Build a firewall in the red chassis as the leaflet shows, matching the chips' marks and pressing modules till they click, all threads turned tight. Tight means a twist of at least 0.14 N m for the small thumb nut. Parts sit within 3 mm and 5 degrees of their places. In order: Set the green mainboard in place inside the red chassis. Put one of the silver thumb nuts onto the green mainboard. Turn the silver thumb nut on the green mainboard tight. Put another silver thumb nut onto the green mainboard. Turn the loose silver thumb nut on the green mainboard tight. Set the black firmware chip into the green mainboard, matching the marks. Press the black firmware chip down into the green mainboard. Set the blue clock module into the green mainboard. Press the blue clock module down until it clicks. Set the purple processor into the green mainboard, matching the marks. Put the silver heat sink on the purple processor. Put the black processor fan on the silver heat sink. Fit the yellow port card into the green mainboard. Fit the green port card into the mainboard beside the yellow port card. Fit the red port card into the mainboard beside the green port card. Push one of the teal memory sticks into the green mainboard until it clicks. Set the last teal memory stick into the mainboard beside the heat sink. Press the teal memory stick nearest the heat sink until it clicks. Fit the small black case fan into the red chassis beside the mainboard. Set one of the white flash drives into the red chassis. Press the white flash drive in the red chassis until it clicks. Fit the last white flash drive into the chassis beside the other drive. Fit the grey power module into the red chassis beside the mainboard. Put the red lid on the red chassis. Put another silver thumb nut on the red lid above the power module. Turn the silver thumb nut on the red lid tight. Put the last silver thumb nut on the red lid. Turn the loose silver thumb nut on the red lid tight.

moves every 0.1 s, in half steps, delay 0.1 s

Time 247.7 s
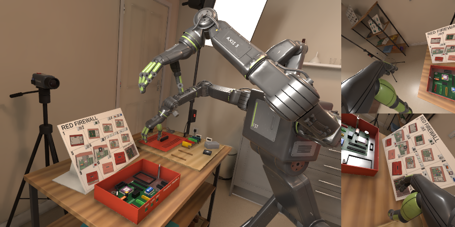C515 R489608527503600505408505462056t515513625i524585626m506583626r490540565l479539559e565539584 L497522405500600500597500523096t515512623i521394624m504394625r487393622l472396602e573513369

R530498618497530494500
R529496619496532496500
R529498619496532496500
R529498619496532496500
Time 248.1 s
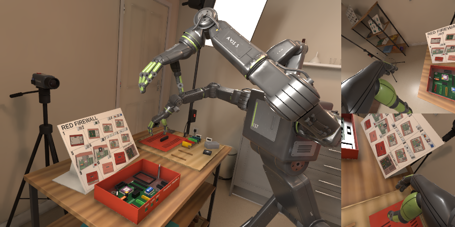C515 R495608554507600500401507484061t515509625i524585626m506584625r490540566l479539560e582542593 L497522405500600500597500523096t515512623i521394624m504394625r487393622l472396602e573513369

R530498618497530497500
R532498619497530497500
R532496619496530496500e553510508
R531496620494530497500e546514507
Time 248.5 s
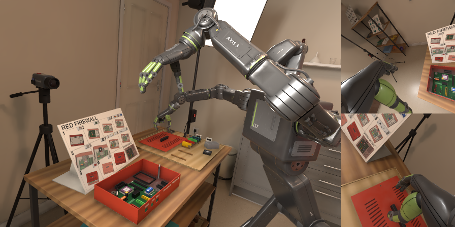C515 R502608580509599494401509507061t515509625i524585626m506584625r490540566l479539560e595544596 L497522405500600500597500523096t515512623i521394624m504394625r487393622l472396602e573513369

R529498619496528499500e537512504
R530498618496526499500e527508503
R530496618496526499500e517504502
R532498619496526499500e511506500
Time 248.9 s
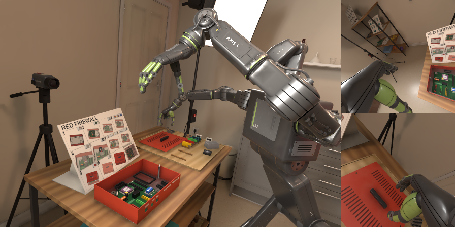C515 R508609606508599488404511527061t515509625i524585626m506584625r490540566l479539560e602546597 L497522404500600500597500523096t515512623i521394624m504394625r487393622l472396602e573514369

R530500618496524499500
R530512615496522499500
R529528605496520499500
R523542584497516500500
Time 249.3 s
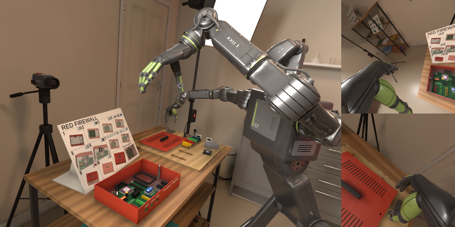C515 R514612630507598482410514542061t515509625i524585626m506584625r490540566l479539560e599546597 L497522405500600500597500523096t515512623i521394624m504394625r487393622l472396602e573513369

R517552562499510501500
R510552534501506501500
R505542513
R504524501
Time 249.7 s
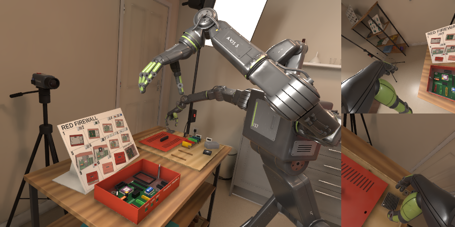C515 R515623639506598481412514546061t515509625i524585626m506584625r490540566l479539560e590545595 L497522405500600500597500523096t515512623i521394624m504394625r487393622l472396602e573513368

hold
hold
hold
hold
hold
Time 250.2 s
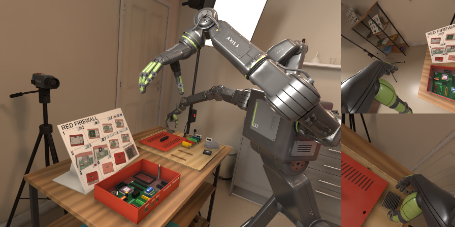C515 R516625640505598481412514546061t515509625i524585626m506584625r490540566l479539560e589545595 L497522404500600500597500523096t515512623i521394624m504394625r487393622l472396602e573513368

R501494493
R502494491
hold
hold
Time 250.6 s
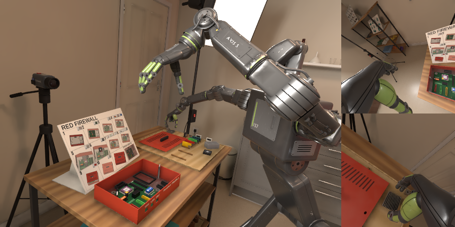C515 R515624639505598481412514546061t515509625i524585626m506584625r490540566l479539560e590545595 L497522404500600500597500523096t515512623i521394624m504394625r487393622l472396602e573513368

hold
R503508497
R504522498499500501500
R504528498
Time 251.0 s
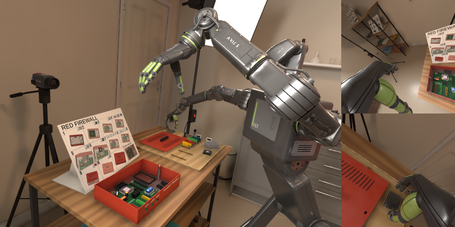C515 R516627639505598481412514546061t515509625i524585626m506584625r490540566l479539560e587544594 L497522404500600500597500523096t515512623i521394624m504394625r487393622l472396602e573513368

R503528500
R501526499e471510490
R503522497e481514491
R504512496e493512493
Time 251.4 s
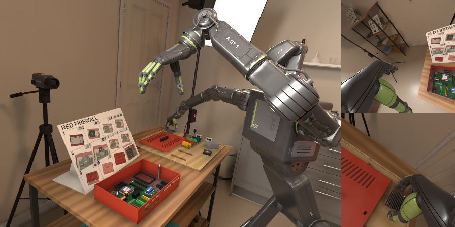C515 R515634639505598481412513546061t515509625i524585626m506584625r490540566l479539560e581546592 L497522404500600500597500523096t515512623i521394624m504394625r487393622l472396602e573514369

Rm500501500
hold
hold
R506502497
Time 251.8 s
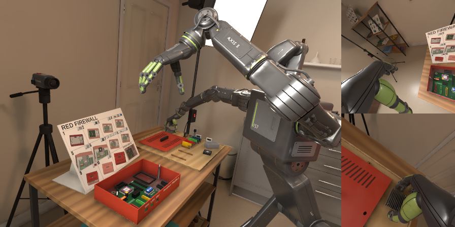C515 R515634639504598481412513546061t515509625i524585626m506584625r490540566l479539560e581547592 L497522404500600500597500523096t515512623i521394624m504394625r487393622l472396602e573514369

R507502498498500496500m500501501
hold
hold
R507502495m499502502
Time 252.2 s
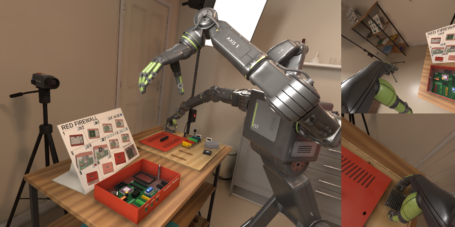C515 R515634639505598481412513546061t515509625i524585626m507584624r490540566l479539560e581547592 L497522404500600500597500523096t515512623i521394624m504394625r487393622l472396602e573514369

hold
Rm498502502
hold
Rt500505500i500495500m499495501
Rt500511500i500488500m500488501
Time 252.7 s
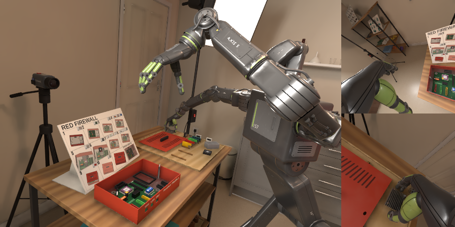C515 R515634639505598481412513546060t515509625i524584626m506584625r490540566l479539560e581547592 L497522404500600500597500523096t515512623i521394624m504394625r487393622l472396602e573513369

Rm500488500
Rt500503500i500499500m500498500
Rt501518497i499493499m499494498r500500498l500500498
Rt503535490i498485497m499486496r500500497
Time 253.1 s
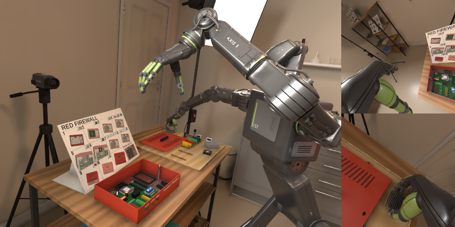C515 R515634639505598481412513546047t515516625i524578626m507578625r490540566l479539559e581547592 L497522404500600500597500523096t515512623i521394624m504394625r487393622l472396602e573513369

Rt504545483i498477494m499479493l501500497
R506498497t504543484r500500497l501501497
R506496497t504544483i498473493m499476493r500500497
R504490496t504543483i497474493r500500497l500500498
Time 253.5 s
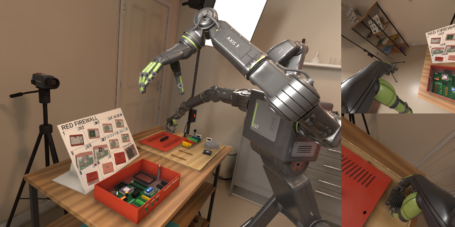C515 R516634639505598481412514546044t515519624i524577625m507578625r490540562l479540556e581547592 L497522405500600500597500523096t515512623i521394624m504394625r487393622l472396602e573514369

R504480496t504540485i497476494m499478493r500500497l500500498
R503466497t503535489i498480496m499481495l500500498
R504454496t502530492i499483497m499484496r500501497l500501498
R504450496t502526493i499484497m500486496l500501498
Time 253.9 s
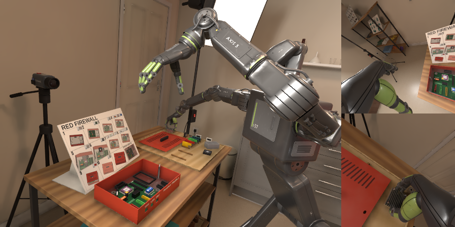C515 R516629639506598481412515546044t515518624i524577625m506577625r490540559l479540553e586545594 L497522405500600500597500523096t515512623i521394624m504394625r487393622l472396602e573514369

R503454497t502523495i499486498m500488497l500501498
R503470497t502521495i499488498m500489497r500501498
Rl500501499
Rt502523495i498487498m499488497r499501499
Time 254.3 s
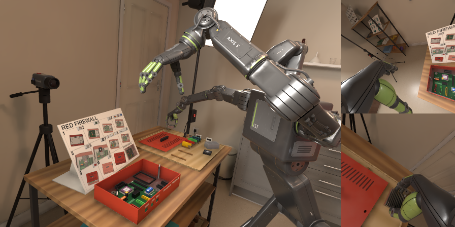C515 R516623639506598480413515546045t515517624i524577626m507577625r490541556l478541551e590545595 L497522404500600500597500523096t515512623i521394624m504394625r487393622l472396602e573514369

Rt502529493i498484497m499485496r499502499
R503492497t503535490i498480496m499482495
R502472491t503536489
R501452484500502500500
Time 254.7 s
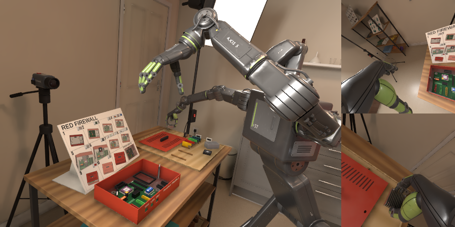C515 R516621639506598480412515546044t515517624i523576626m506576625r490543556l478542551e592545595 L497522405500600500597500523096t515512623i521394624m504394625r487393622l472396602e573514369

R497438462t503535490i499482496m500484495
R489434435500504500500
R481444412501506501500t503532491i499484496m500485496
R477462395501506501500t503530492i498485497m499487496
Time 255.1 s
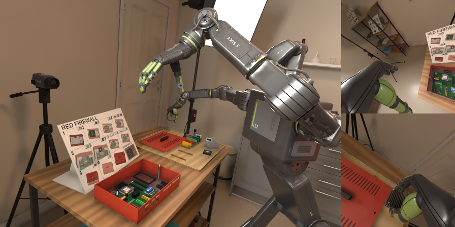C515 R513609626505598481414514549044t515517624i524576625m507576625r490543556l478542551e602544597 L498522404500600500597500523096t515512623i521394624m504394625r487393622l472396602e573514369

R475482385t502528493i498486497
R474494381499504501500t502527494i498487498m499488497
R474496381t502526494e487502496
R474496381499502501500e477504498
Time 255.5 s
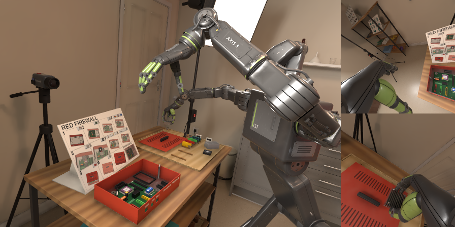C515 R507607602504598481415513551044t515517624i523576626m506576625r490543556l478542551e602543597 L497522404500600500597500523096t515512623i521394624m504394625r487393622l472396602e573514369

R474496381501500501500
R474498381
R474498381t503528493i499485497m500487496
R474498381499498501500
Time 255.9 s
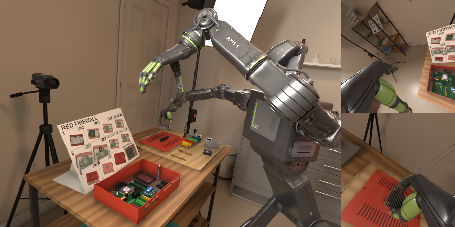C515 R501607576503598482415512552044t515517624i523576626m506576625r490543556l478542551e593543596 L497522404500600500597500523096t515512623i521394624m504394625r487393622l472396602e573514369

R475498382
R477496384500498500500t502529493m499486496
R475496382501496501500
R474496381e414496464
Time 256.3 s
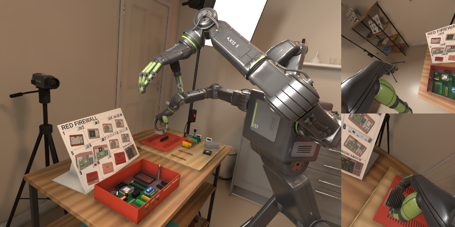C515 R495607551503598483414511550044t515517624i524576626m506576625r490543556l478542551e577543591 L497522405500600500597500523096t515512623i521394624m504394625r487393622l472396602e573513369

R475498382501496501500e410494456
R475496382e411496446
R475496382501496501500e414500437
R475494382e415498430
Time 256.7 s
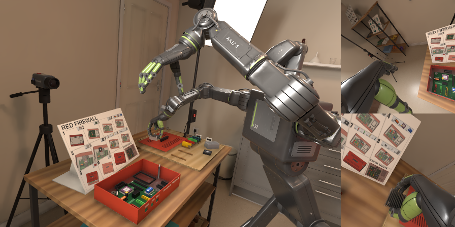C515 R489607525503599484413510548044t515517624i524576626m506576625r490543556l478542551e558542579 L497522404500600500597500523096t515512623i521394624m504394625r487393622l472396602e573514369

R475498382e420500421
R475498382500498503500e424502414
R475496382
R474496384
